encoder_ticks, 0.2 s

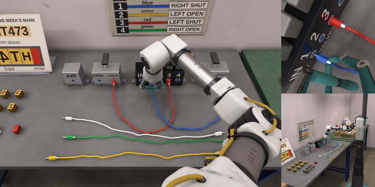R joints 43 49 -45 89 -133 76 37, 635 -309 902, 38 -6 -92, -91 16 -38, 36, tips 0 53 154, 8 4 202, -9 6 200. Torso joints 468. Base. Camera 40 -193 1594, 62 -7 -78, -13 -99 -2
2535,2609,1540,3062,539,2917,2472,36,0,53,154,8,4,202,-9,6,200,468,0,0,2048

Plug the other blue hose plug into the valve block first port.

2543,2600,1539,3052,536,2920,2470,22,0,53,155,-7,3,197,6,2,195,468,0,0,2048
